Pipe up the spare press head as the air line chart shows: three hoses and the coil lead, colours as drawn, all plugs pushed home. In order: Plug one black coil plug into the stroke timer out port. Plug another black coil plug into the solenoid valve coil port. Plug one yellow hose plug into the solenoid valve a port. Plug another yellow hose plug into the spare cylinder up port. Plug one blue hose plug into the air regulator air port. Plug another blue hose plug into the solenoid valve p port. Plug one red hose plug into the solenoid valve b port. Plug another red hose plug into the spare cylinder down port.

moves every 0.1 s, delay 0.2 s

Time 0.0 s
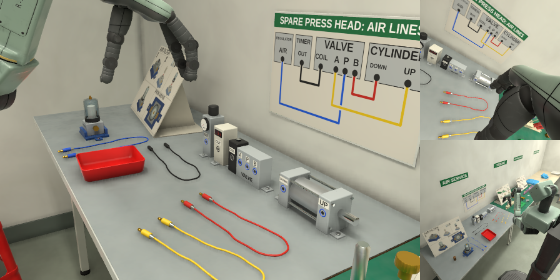C520 R472531420500600500596500530115t519487648i527625649m505626650r484626645e394539427

hold
Rm500498500
Ri497500500m500477498r500488501
Ri495500500m501448482r500451492
Ri493500499m502436455r502430465
Rm502454450r503441438
Rm502481465r503473445
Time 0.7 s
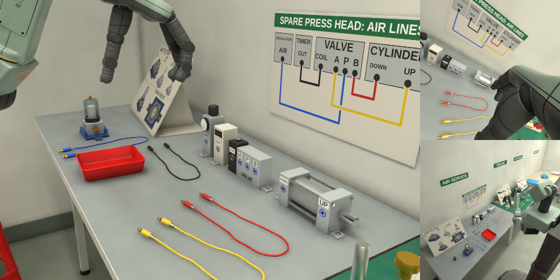C520 R472531420500600500596500530098t519487648i523624649m506585639r483591643e394539427

Rr501495471
Rm500498492r500500491
Rm500500494
R500498500m500500496r500500499
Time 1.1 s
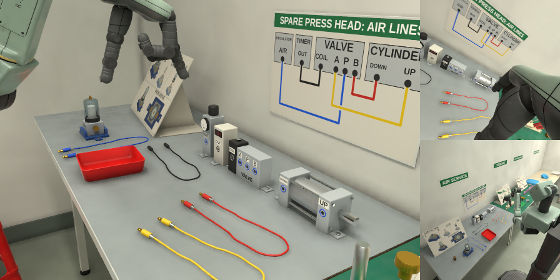C520 R472531420500600500596500530081t520487647i520621650m508553595r486548581e394539427

R500492500e500492500
R500484500e500484500
R500478500e501479500
R499475500e502477499
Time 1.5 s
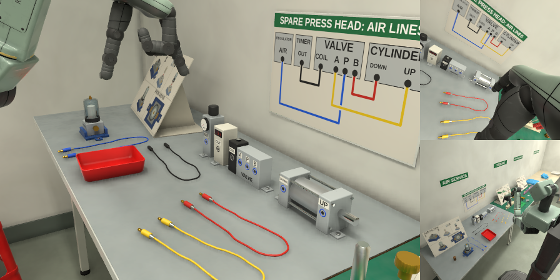C520 R472528420500600500596500530081t520487647i520621650m508553590r487548580e394538427

R499477500e501478500
R500479500e500479500
R500480501e500479500
R500479501e500480500
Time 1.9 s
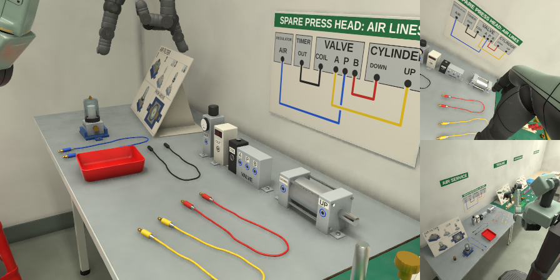C520 R472518420500600500596500530081t520487647i520621650m508553590r487548580e394528427

R500481500e500481500
R500481500e500481500
R500483500e499482500
R500488500e497485501
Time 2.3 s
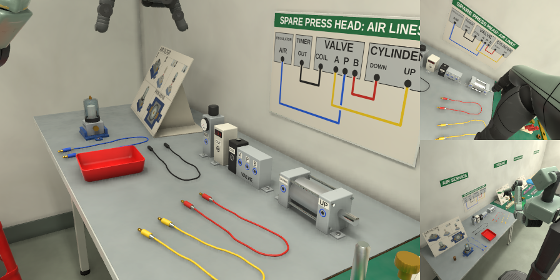C520 R472509420500600500596500530081t520487647i520621650m508553590r487548580e394519427

R500495500
hold
hold
hold
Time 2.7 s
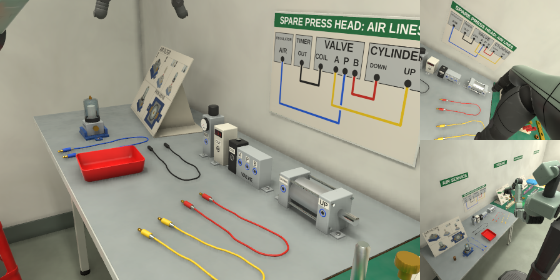C520 R472505420500600500596500530081t520487647i520621650m508553590r487548580e393513427

hold
B501500499
B505500494
B512500485
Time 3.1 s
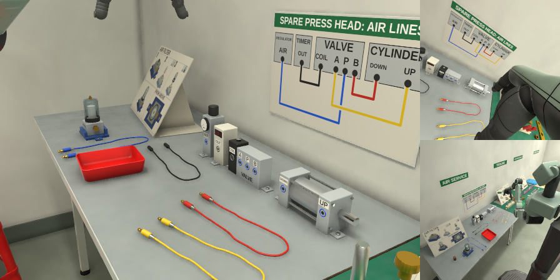C520 R472505420500600500596500530081t520487647i520621650m508553590r487548580e394513427

B520500475
R503502499 B528499465
B535499456
R501501499 B541498451
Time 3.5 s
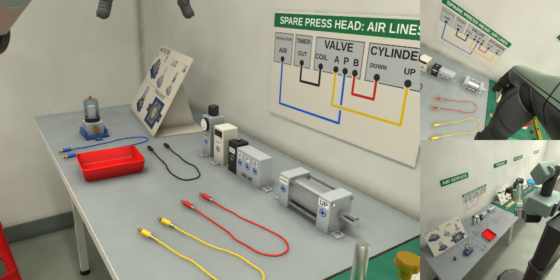C520 R476504412500600500597500524081t520487647i520621650m508553590r487548580e397513425

R500500499 B545498445
B549497441
B551497438
B552497438
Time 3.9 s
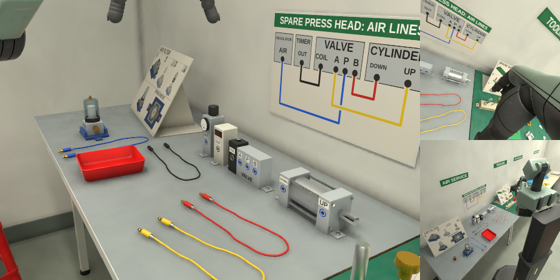C520 R485505388500600500600500509081t520487647i520621650m508553590r487548580e408513414

B551497439
B549497441
B545497445
B540498451
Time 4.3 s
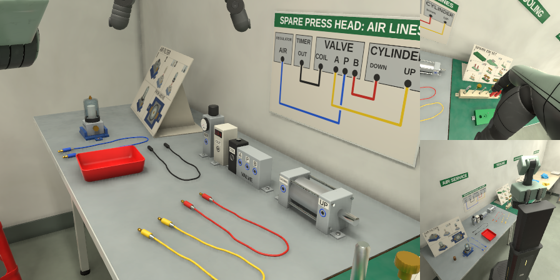C520 R492505357500600500599500489081t520487647i520621650m508553590r487548580e421513398

B535498459
B529499466
B522499475
R500499502 B513499484
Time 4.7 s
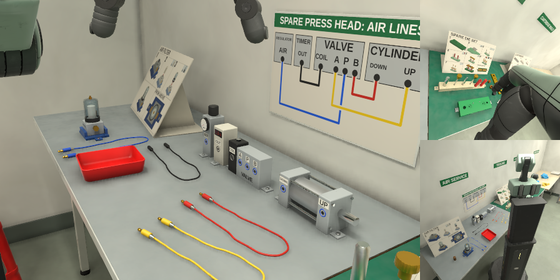C520 R492505334500600500597500475081t520487647i520621650m508553590r487548580e428513383

R500499503 B505499493
hold
hold
hold
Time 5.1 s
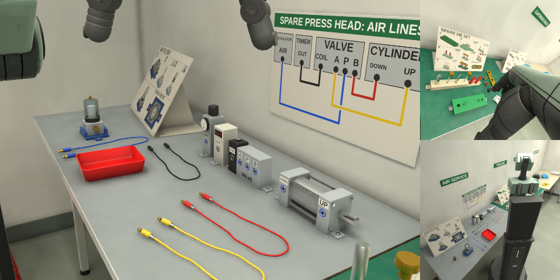C520 R492505328500600500596500471081t520487647i520621650m508553590r487548580e431513378

hold
R499507510500500498500t500502500i500499500 B500500500
R496513524499499495500t500505501i500496500
R493521537499498492500t500508501i500493500
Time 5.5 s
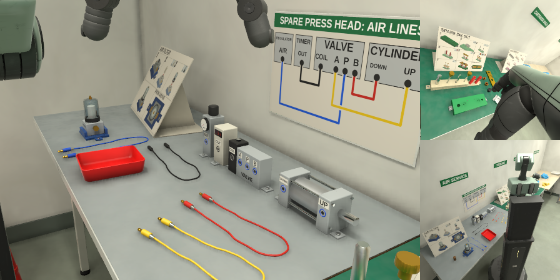C520 R492505328500600500596500471080t520487648i520621650m508553590r487548580e431513378

R492527545500498491500t500509501i500494499
R491530551501496493500t500510500
R490529554501495496500t500510500i500495499
R490528556502494499500t500511500i500493500
